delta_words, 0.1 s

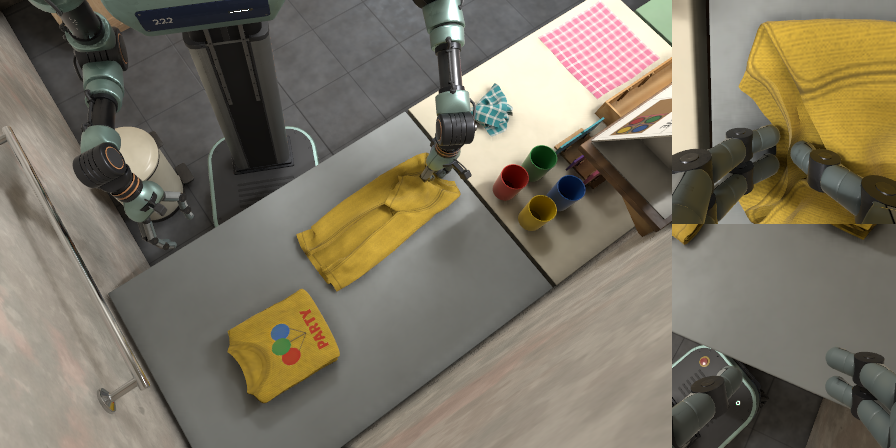R -349 1076 365, 41 88 -24, -50 0 -87, 59, tips 0 -39 145, 12 38 147, -12 38 147. L 268 1179 551, 2 100 1, -80 2 -60, 7, tips 0 14 145, 12 -11 147, -12 -11 147. Base. Camera 1197, 1 94 33, 100 -1 0

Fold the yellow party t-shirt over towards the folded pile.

R right 0 open 1t500500500i500500500m500500500 L left 2 down 1 near 1 tipaway 0 close 7t500496501i500504500m500505500 B500500500
